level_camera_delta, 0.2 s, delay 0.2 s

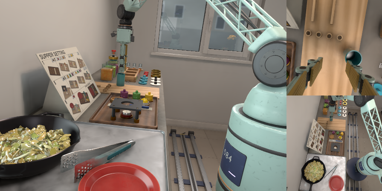R -111 243 1414, 1 100 -2, 6 2 100, 70. Base. Camera 385, 2 28 96, 100 -9 0

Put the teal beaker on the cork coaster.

R485514559502500501500 B500500500
